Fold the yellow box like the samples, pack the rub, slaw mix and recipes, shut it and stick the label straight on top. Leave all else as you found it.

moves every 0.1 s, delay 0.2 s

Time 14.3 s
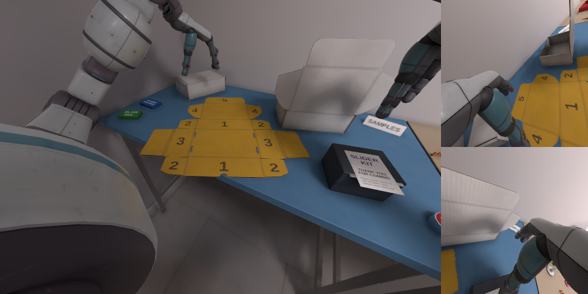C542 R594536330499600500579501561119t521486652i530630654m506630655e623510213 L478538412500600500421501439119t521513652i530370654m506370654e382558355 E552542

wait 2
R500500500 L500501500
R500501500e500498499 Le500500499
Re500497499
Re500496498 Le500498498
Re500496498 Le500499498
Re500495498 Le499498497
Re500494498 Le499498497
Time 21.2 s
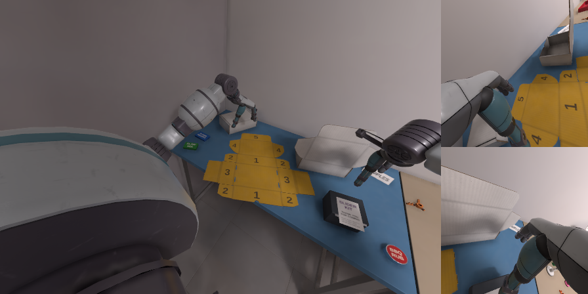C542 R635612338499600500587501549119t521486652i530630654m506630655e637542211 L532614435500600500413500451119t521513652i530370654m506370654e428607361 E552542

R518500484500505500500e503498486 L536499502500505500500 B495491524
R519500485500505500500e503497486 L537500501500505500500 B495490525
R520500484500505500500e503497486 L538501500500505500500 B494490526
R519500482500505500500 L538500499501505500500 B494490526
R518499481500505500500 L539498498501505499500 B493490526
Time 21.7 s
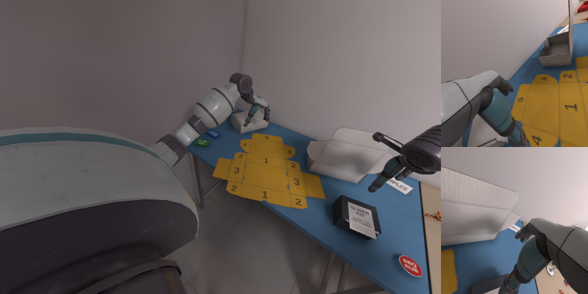C542 R645612330499600500591501542119t521486652i530630654m506630655e638542204 L550615436500600500409500459119t521513652i530370654m506370654e444606365 E552542

R518498481500506500500 L539498498501505499500 B494489527
R519500481500506500500 L540500497500505499500 B493489527
R519500480500505499500e502498484 L540500497500505500500 B494489527
R519501480500505500500e502497484 L541500496500506500500 B494489527
R517499479500505500500e502497484 L540499495501506500500 B494489527
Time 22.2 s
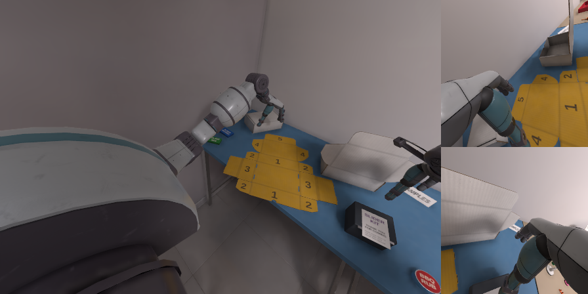C542 R654611321499600500595501533119t521486652i530630654m506630655e640542196 L570614435501600500406501467119t521513652i530370654m506370654e462604367 E552542

R517500479500506500500e502500484 L539500494500505499500 B493489527
R516500479500506500500e502500484 L539500493500505499500 B493490527
R516499479500505500500e501499484 L538499493501505500500 B494490527
R515499479500505500500 L538500492501505500500 B494490526
R515500479500505500500 L537500492500505500500 B494489526
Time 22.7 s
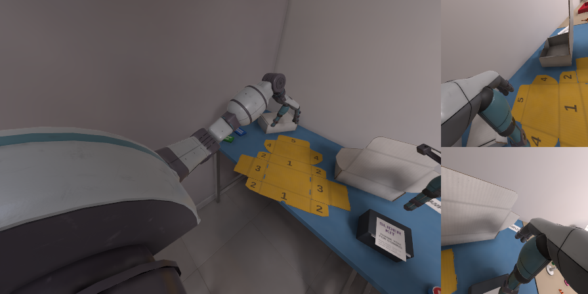C542 R662611310499600501597501524119t521486652i530630654m506630655e640541188 L590614432501600500403501476119t521513652i530370654m506370654e479600367 E552542

R514501479500505500500 L536501491500505500500 B494490525
R514500479500505500500 L536500491500505500500 B494490525
R513500480500505500500e500497486 L535499491501505499500 B494491524
R512500481499505500500 L533499491501505499500 B495491524
R511500481499505500500 L531500490500504500500 B495491523
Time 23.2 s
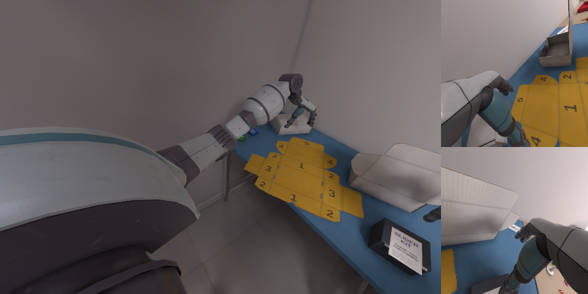C542 R669612301499600501599501516119t521486652i530630654m506630655e641542180 L606614428500600500401500484119t521513652i530370654m506370654e494595364 E552542

R510500482500504500500 L531500490500504500500 B495491522
R511501481500504500500 L529501490500504500500 B495492521
R509500482500504500500 L528500489501504499500 B495492519
R508499484500504500500 L525498490500504499500 B495492518
R507500485500503500500 L523500491500504500500 B496493517
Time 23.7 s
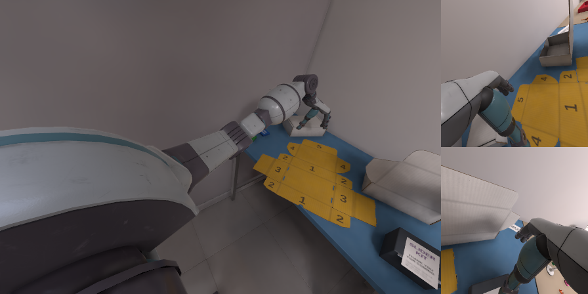C542 R675612290499600500600501507119t521486652i530630654m506630655e640542173 L623615423500600500400500493119t521513652i530370654m506370654e509589361 E552542

R507500485500503500500e499497489 L522500491500503500500 B496494517
R507500487500503500500 L521500492501503500500 B497494516
R506500488500503500500 L519501493 B497494514
R505500489500503500500 L517499493500502500500 B497495513
R505500489 L516500492500502500500 B497496511
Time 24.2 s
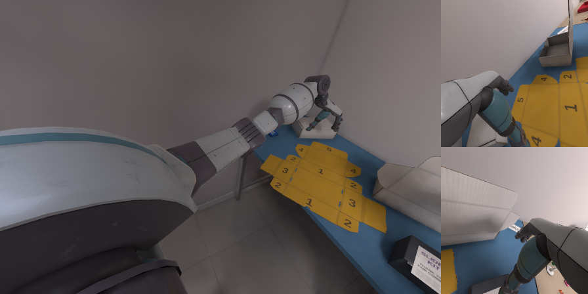C542 R679612283499600501600501502119t521486652i530630654m506630655e640541167 L635614418501600500400501499119t521513652i530370654m506370654e519583358 E552542

R504500491500502500500 L513499493500502500500 B497496510
R503499492 L511500495500502500500 B498497508
R502500494500501500500 L509501496500502500500 B498497507
R502500495499501500500 L508500497 B499498506
R501500497 L505500498 B499498505
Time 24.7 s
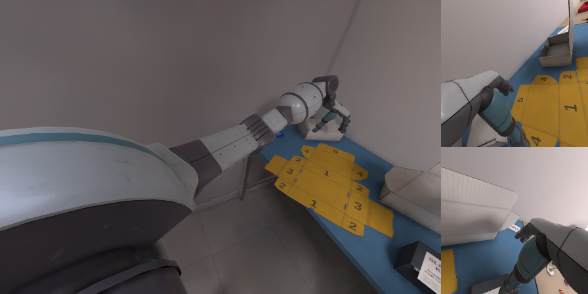C542 R681612278499600501600501498119t521486652i530630654m506630655e640542164 L642614415500600500400500502119t521513652i530370654m506370654e525579355 E552542

R501500498500501500500 L503499499
L501500499
hold
hold
hold
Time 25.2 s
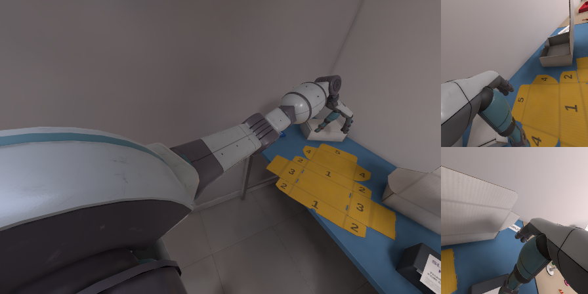C542 R681612277499600501600501497119t521486652i530630654m506630655e640542163 L643614414500600500400500503119t521513652i530370654m506370654e527577354 E552542

E499500
E484496
E455489
E420481
E393474
E382472
E392474
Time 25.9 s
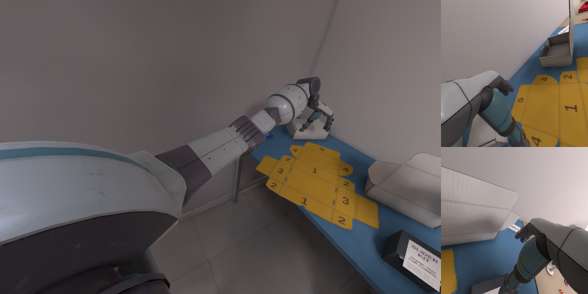C540 R673612300499600500600501510119t521486652i530630654m506630655e647542181 L618615431500600500401500490119t521513652i530370654m506370654e511578356 E544540

E421481
hold
hold
hold
hold
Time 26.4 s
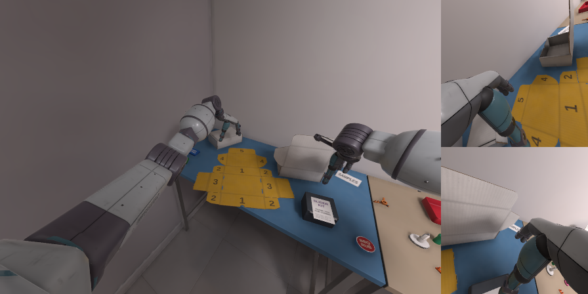C533 R618615374499600500583501556119t521486652i530630654m506630655e651545257 L508618463500600500417500444119t521513652i530370654m506370654e448581347 E516533

hold
hold
R498501501500499500500 L501501499500499500500
R486507503499494500500t500503501i500497501m500496500 L504506495499495501500t500497501i500503501m500504500
R472514506498488501500t500507501i500493501m500493500 L508513490498490501500t500493501i500507501m500507500
R463519509498485501500t500510501i500490501m500490500 L510517487498487501500t500490501i500510501m500510500
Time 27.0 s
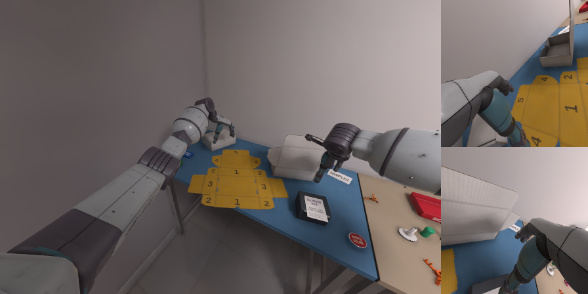C533 R614615377499600500582501558119t521486652i530630654m506630655e650545261 L502618464500600500419500442119t521513652i530370654m506370654e445581346 E515533

R462519510498484501500t500506500i500491500m500490500e491506514 L510518487498487501500t500490500i500510500m500510500
R462518509498484501500t500505500i500497500m500495500e491504515 L510517487498487502500t500490500i500509500m500511500
R463517509498484502500m500499500e490505515 L510516487498487502500t500490500i500509500m500511500
R463519508498484502500t500511501i500495500m500497500e490508515 L510519486498487501500t500490500i500510500m500511500
R463518509498484502500t500502500i500498500m500498500e489508515 L510516487498487501500t500489500i500510500m500510500
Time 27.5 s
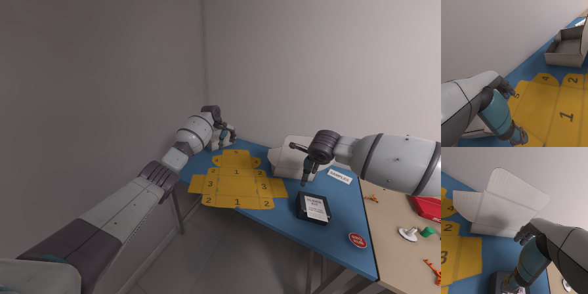C533 R596624381498600495563505577100t522498653i530618655m506618654e646548267 L507626457498600496434496425092t522498653i530386655m506386654e443592341 E515533

R463518509498484502500t500505500i500498500m500497500e488508516 L510516487498487502500t500489500i500510500m500510500
R463520508498485502500t500496500i500501500m500501500e487509516 L510519487498487502500t500497500i500504500m500505500
R463518509499485501500t500497500m500501500e487509517 L510518487498487501500t500497500i500504500m500504500
R463518509499484501500m500501500e486509517 L510517487498487501500t500502500i500500499m500501500
R463520508498484501500e484510518 L510517487497487502500t500495500i500504500m500502500
